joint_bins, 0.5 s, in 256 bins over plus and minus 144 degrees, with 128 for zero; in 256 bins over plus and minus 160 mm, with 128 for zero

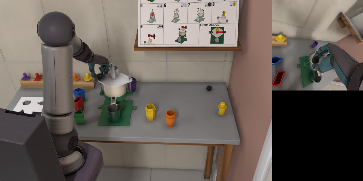R joints 9 17 29 111 123 -40 -95, 526 64 200, 0 0 -100, 89 -46 0, 24, tips 15 26 125, 24 65 126, 6 64 125, -10 40 66, -21 39 60. Torso joints 640. Base. Camera -479 -457 952, 75 26 -61, 29 -96 -5

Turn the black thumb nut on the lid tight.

116 141 121 107 142 92 163 19 129 134 127 128 125 127 128 125 127 128 128 124 129 129 124 127 128 128 128
